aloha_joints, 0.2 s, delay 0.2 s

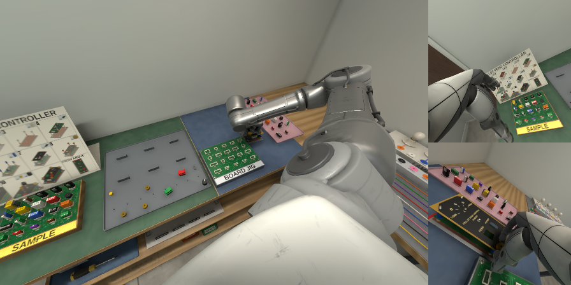R joints 34 85 -65 120 57 -98 159, 444 -558 57, 0 0 -100, -33 -95 0, 14, tips 16 30 122, 18 72 124, 7 48 75, -11 44 67. L joints 52 73 -16 126 73 -100 54, 580 344 417, 0 0 -100, -100 0 0, 104, tips 9 10 133, 25 -112 135, 6 -113 135, -11 -113 131. Torso joints 821. Base. Head -39 48. Camera 116 -50 637, 51 -42 -75, -63 -77 0
[0.907, 1.275, -0.276, 2.204, 1.276, -1.746, 0.939, 1.00, 0.009, 0.010, 0.133, 0.025, -0.112, 0.135, 0.006, -0.113, 0.135, -0.011, -0.113, 0.131, 0.600, 1.482, -1.134, 2.096, 0.992, -1.704, 2.776, 0.14, 0.016, 0.030, 0.122, 0.018, 0.072, 0.124, 0.007, 0.048, 0.075, -0.011, 0.044, 0.067, 0.821, 0.000, 0.000, 0.000, -0.686, 0.843]

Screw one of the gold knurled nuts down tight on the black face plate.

[0.912, 1.274, -0.278, 2.200, 1.278, -1.748, 0.937, 1.00, 0.009, 0.010, 0.133, 0.025, -0.112, 0.135, 0.006, -0.113, 0.135, -0.011, -0.113, 0.131, 0.484, 1.646, -1.225, 2.213, 0.561, -1.307, 2.340, 0.13, 0.016, 0.029, 0.122, 0.017, 0.073, 0.124, 0.007, 0.047, 0.080, -0.011, 0.043, 0.071, 0.819, 0.000, 0.000, 0.000, -0.684, 0.844]
